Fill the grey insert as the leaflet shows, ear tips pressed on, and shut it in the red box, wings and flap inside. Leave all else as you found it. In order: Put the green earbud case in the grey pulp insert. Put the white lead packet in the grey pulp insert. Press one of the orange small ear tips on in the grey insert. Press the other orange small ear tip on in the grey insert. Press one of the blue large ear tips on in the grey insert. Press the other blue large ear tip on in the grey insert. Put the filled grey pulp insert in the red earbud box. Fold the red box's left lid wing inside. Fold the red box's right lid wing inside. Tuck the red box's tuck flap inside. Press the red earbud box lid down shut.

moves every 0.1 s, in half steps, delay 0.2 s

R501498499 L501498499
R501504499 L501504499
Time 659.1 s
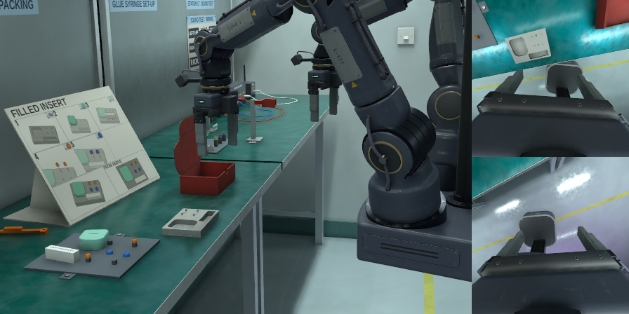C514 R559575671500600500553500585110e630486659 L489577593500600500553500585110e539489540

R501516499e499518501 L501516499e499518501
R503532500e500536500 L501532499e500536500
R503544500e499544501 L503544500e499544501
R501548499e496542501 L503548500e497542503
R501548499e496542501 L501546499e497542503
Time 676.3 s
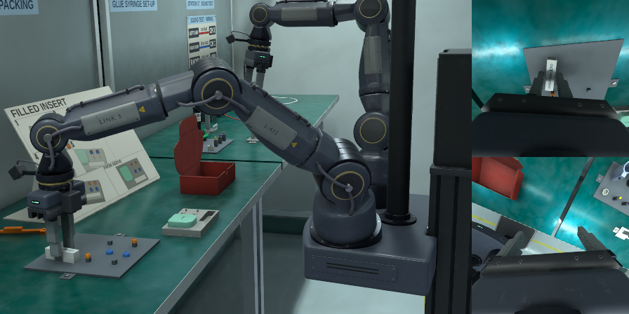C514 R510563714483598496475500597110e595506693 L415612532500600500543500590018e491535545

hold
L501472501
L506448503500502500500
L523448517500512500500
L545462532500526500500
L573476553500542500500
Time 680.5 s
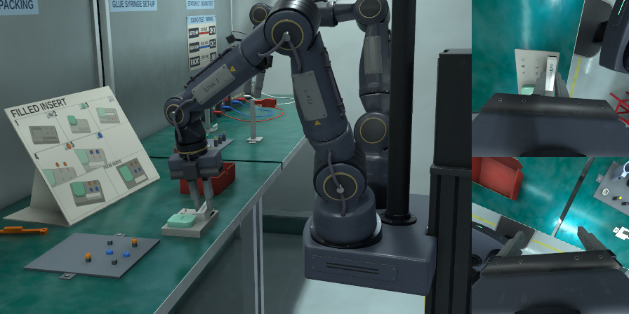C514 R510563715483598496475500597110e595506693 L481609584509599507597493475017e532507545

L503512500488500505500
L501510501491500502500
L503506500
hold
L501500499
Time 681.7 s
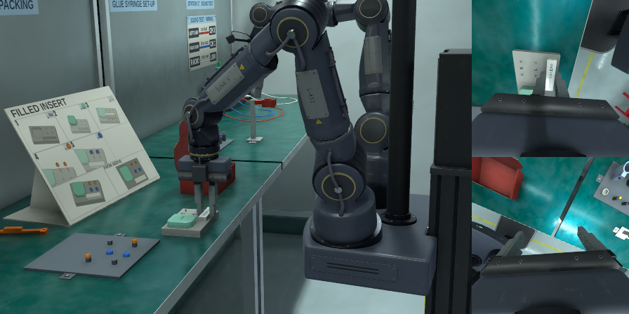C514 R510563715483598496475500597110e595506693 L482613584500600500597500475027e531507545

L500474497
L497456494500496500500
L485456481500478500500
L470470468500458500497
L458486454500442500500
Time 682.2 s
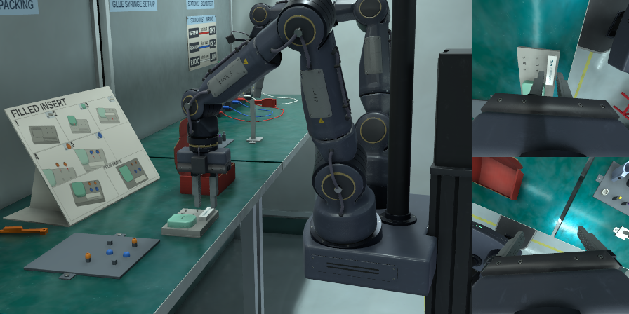C514 R510563715483598496475500597110e595506693 L479605581500600500599500487022e536506544

L451496447500432500500
L447498442500430500500
L449498444500430500500
L450500443499430501500
L450500443499430501500
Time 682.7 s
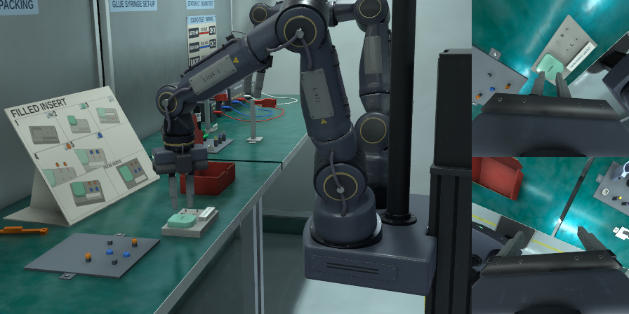C514 R510563715483598496475500597110e595506693 L467604568501600500590499544022e531507544

L449498444501430501500
L449500444501428501500
L451502447499430501500
L456506451499436501500
L468518462500460500500
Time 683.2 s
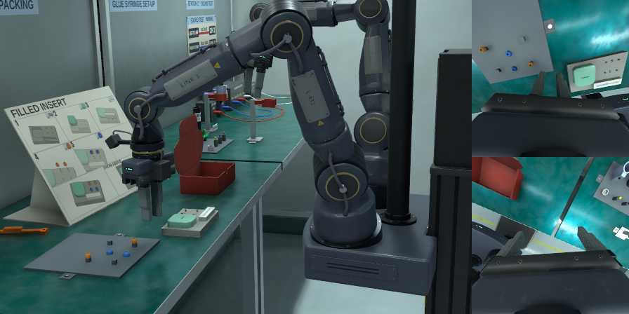C514 R510563715483598496475500597110e595506693 L453604553500600500543500590022e523510545

L479526474500484500500
L489518485
hold
hold
hold
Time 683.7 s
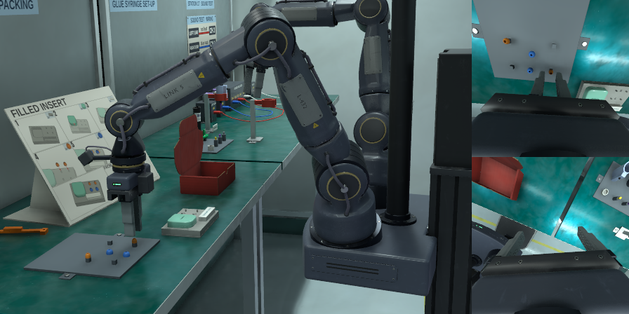C514 R510563715483598496475500597110e595506693 L447608546500600500525500597022e517513545

hold
L501498501
hold
hold
L503498500
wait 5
L503508500
L503518500e493506493
L503522500
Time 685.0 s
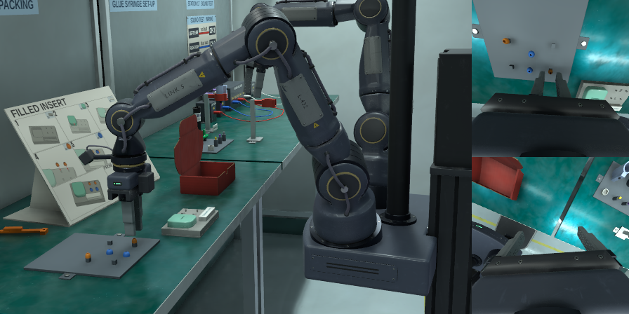C514 R510563715483598496475500597110e595506693 L447608547500600500525500597022e516513545

L503518500500500500485
L501508501
L501502499
hold
hold
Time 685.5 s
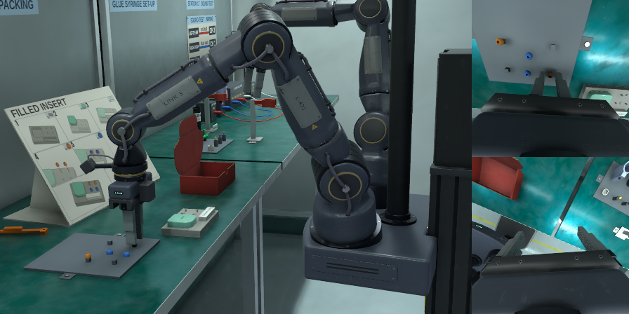C514 R510563715483598496475500597110e595506693 L448613547500600500525500597014e515514544

hold
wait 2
L501476501
L505456506
L514456525
L526470546
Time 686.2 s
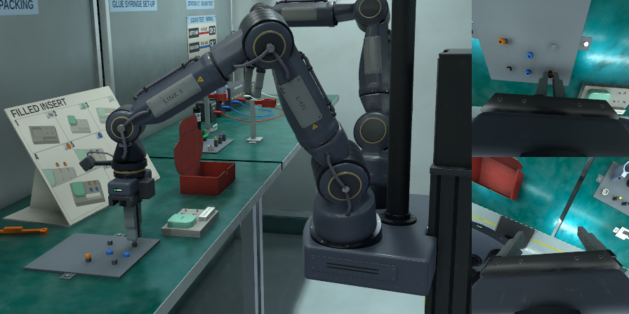C514 R510563715483599496475500597110e595506693 L448609547500600500525500597010e517513544

L539486575
L552494599
L556498606
L556500606
L550504593
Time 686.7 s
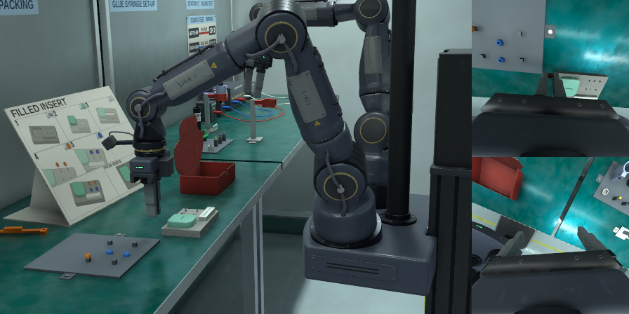C514 R510563715483599496475500597110e595506693 L458605569500600500525500597010e524509547

L540510577
L527520551
L517526528
L508518512
hold
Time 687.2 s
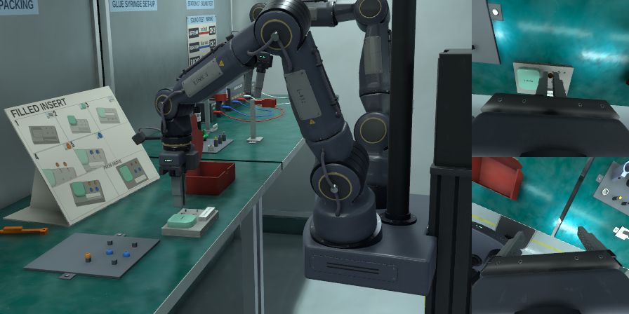C514 R510563715483598496475500597110e595506693 L468609587500600500525500597010e523508551

hold
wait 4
L500500497
hold
L501498499
hold
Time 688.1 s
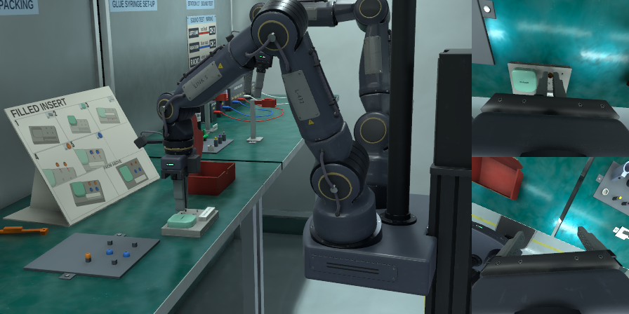C514 R510563715483598496475500597110e595506693 L467610587500600500525500597010e523508551

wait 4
L501504499
L501510499
L501510499
L501508499
L501508499
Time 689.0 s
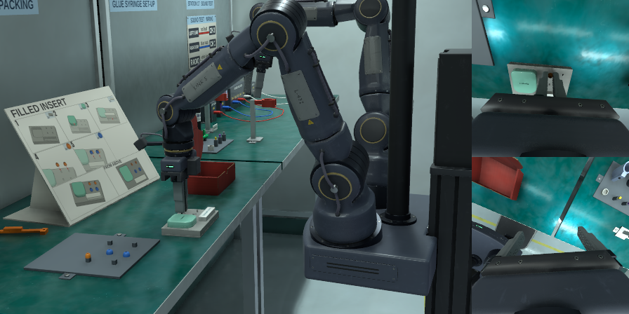C514 R510563715483598496475500597110e595506693 L468611587500600500525500597010e522509551

L501508499
L501510499
L501512499
hold
hold
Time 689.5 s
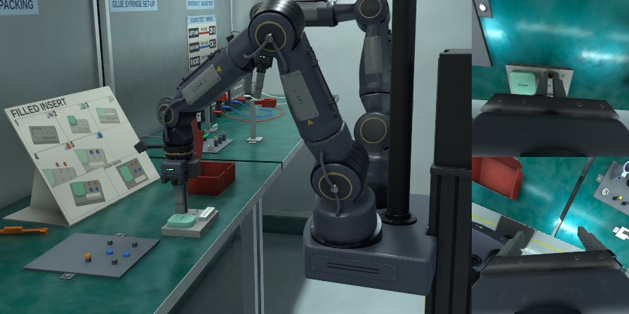C514 R510564715483598496475500597110e595506693 L468613587500600500525500597010e521509551

L501500499
L501496499
hold
hold
hold
L503498500500500500506
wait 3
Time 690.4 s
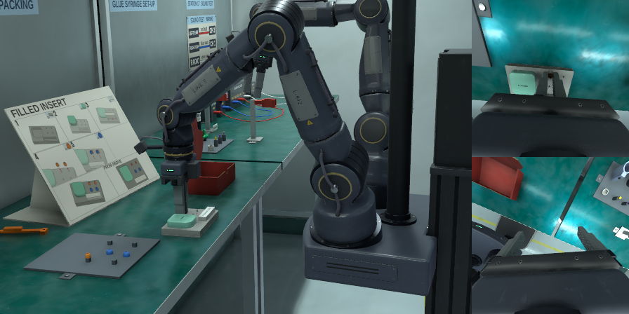C514 R510563715483598496475500597110e595506693 L468613587500600500525500597012e521509551

L501486499
L500466497
L495456488
L484462474
L467474449500500500506
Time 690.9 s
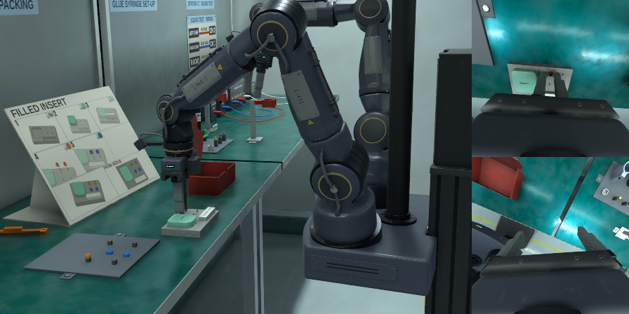C514 R510563715483598496475500597110e595506693 L467608587500600500525500597016e524508550

L450488424
L439498409
L435500402
L435500402
L432500399
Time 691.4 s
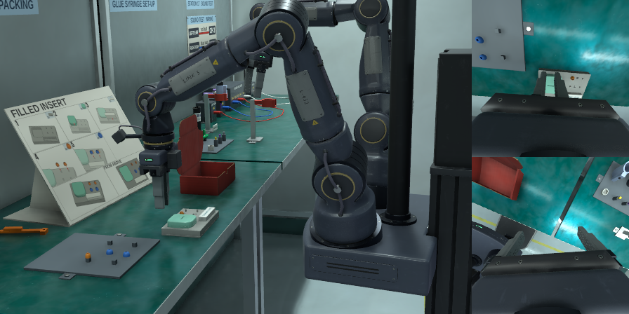C514 R510563715483598496475500597110e595506693 L455604568500600500525500597018e521510548

L435498402
L435498399
L438502405
L444506418
L460512439
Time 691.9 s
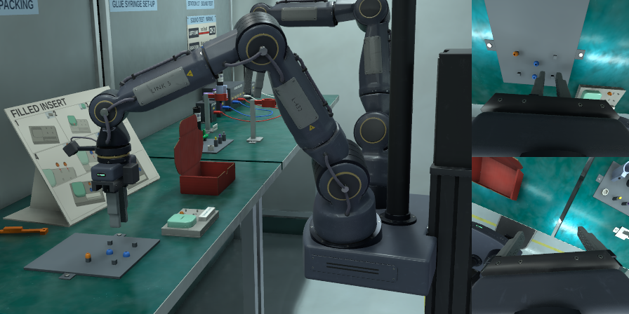C514 R510563715483598496475500597110e595506693 L435604538500600500525500597022e508518544

L475522461
L488520478
L496510493
hold
hold
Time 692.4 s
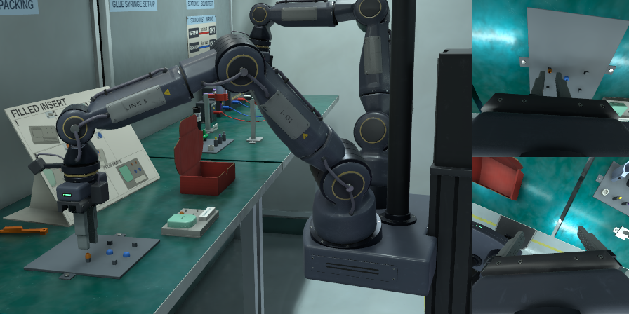C514 R510563714483598496475500597110e595506693 L428608528500600500525500597022e501525542

hold
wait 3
L504496502
hold
hold
hold
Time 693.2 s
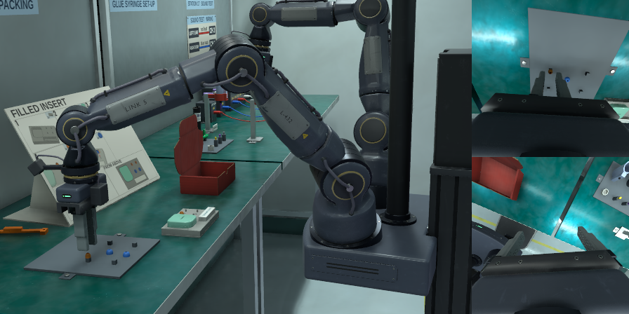C514 R510563714483598496475500597110e595506693 L429608529500600500525500597022e502524542

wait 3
L500510500
L500520500
L501522499
L503516500500500500486
L503508500
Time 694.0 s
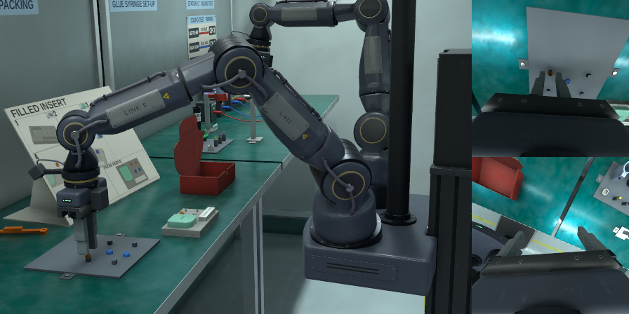C514 R510563714483598496475500597110e595506693 L428612529500600500525500597022e501525542

hold
hold
hold
hold
hold
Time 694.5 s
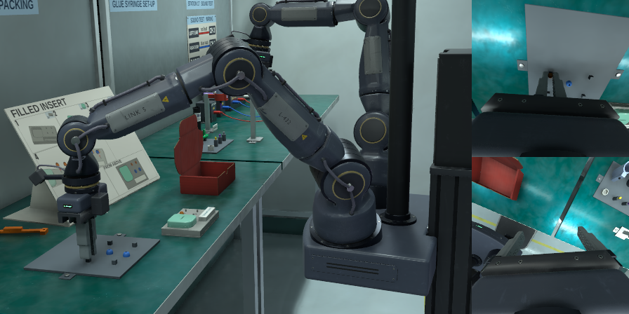C514 R510563714483598496475500597110e595506693 L428613529500600500525500597010e500526541

L501498501501500501497
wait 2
L503476500
L505454506
L519456526
L534472553
